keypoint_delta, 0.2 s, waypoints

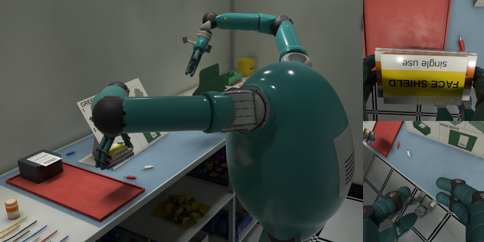R 22 376 1637, -41 83 -37, -5 39 92, 34, tips 0 -26 145, 12 25 146, -12 25 147. L -249 562 1215, -15 98 11, 55 -1 84, 125, tips 0 75 145, 12 -68 147, -12 -67 146. Base. Camera 709, -1 34 94, 100 4 0

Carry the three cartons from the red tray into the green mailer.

R500500500500498496500502504t500500500i500500500m500500500 L526491503494500486507500513t500490504i500507502m500511502 B500500500
